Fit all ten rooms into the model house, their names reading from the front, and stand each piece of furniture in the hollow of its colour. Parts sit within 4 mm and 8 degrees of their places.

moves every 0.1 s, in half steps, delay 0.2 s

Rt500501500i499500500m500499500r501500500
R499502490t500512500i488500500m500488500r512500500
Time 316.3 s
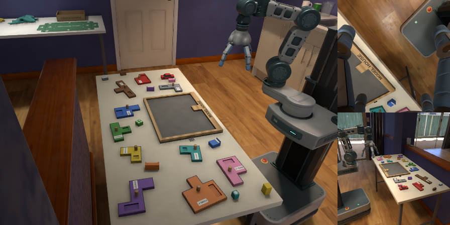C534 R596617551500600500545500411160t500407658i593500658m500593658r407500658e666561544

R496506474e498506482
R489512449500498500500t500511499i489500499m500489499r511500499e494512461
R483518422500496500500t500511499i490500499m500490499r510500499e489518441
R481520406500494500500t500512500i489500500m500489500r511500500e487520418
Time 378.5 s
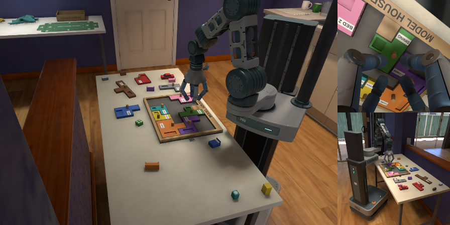C534 R540654517500600500507500400037t500472657i528500657m500528657r472500657e569537475

B491500511
B480500523
B470499535
B461498546
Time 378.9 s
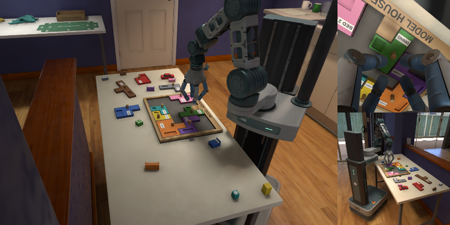C534 R542654518500600500510500401037t500472657i528500657m500528657r472500657e572537477

R500500498 B453498555
B446497561
B441496568
B437496572
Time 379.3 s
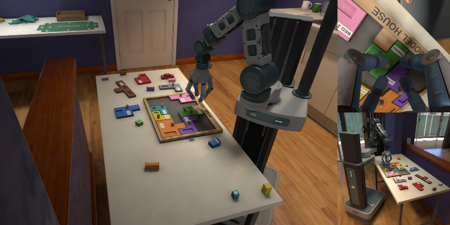C534 R551654523500600500526500403037t500472657i528500657m500528657r472500657e587537487

B435496573
B434495575
B434495576
B437495571
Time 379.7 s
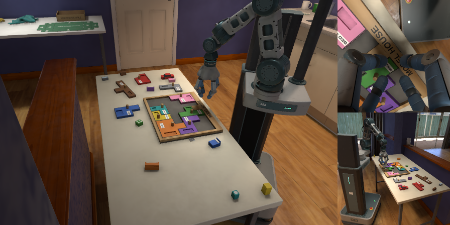C534 R560654530500600500545500411037t500472657i528500657m500528657r472500657e600537500

B441496565
B447497559
B454497552
B462498544
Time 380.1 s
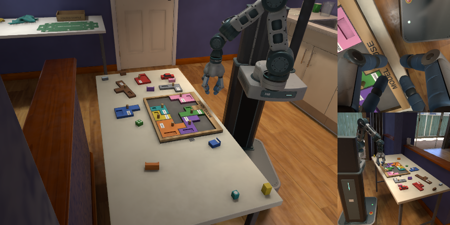C534 R568654540500600500563500423037t500472657i528500657m500528657r472500657e614537520

B470498532
R498500500 B480499520
B491499509
B499499499
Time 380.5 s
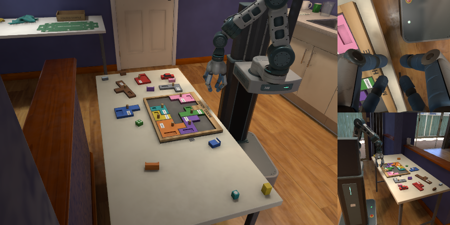C534 R572654548500600500573500431037t500472657i528500657m500528657r472500657e621537536

B503499493
B504499485
B505499476
R500500502 B507499468
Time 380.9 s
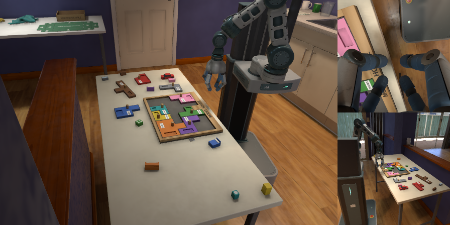C534 R571654549500600500572500430037t500472657i528500657m500528657r472500657e620537536

B509499460
B510499454
B511499447
B512499441
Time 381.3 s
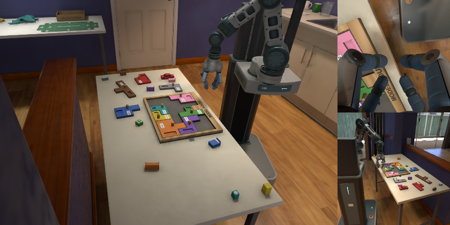C534 R567654554500600500563500423037t500472657i528500657m500528657r472500657e615537535

B513498435
B514498431
B515498428
B515498426
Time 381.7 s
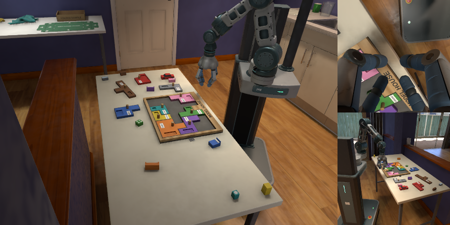C534 R562654563500600500547500412037t500472657i528500657m500528657r472500657e606537536

B516498423
R500500502 B516498421
B516498421
B516498421
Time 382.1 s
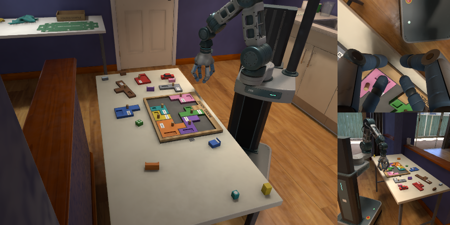C534 R558654577500600500522500402037t500472657i528500657m500528657r472500657e592537540

B515498422
B515498424
B514498427
B514498430
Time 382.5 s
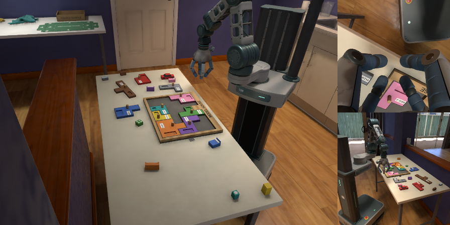C534 R558654590500600500497500400037t500472657i528500657m500528657r472500657e582537546

B513498435
B512498440
B510498446
R500500500 B509498452
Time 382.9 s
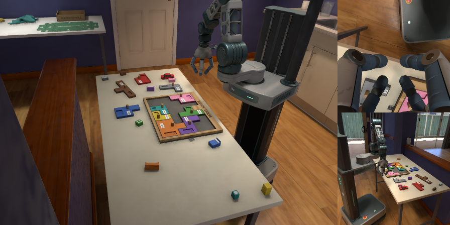C534 R560654600500600500479500402037t500472657i528500657m500528657r472500657e576537551

B507498459
B506498467
B505498474
B503498481
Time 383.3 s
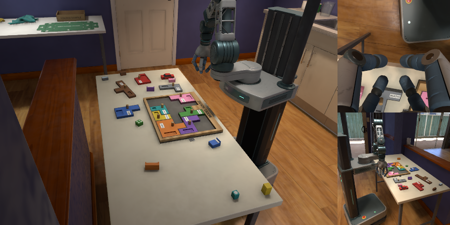C534 R563654607500600500465500406037t500472657i528500657m500528657r472500657e571537558

R498500498 B501498489
hold
hold
hold
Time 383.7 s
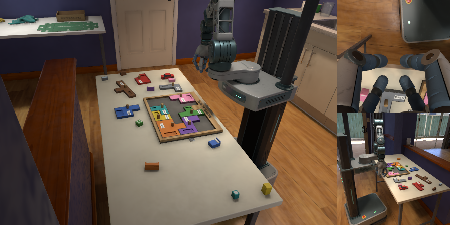C534 R564654609500600500462500408037t500472657i528500657m500528657r472500657e570537559

R484500503 B500500500
R465500505
R437500506500496500500
R417500510500494500500
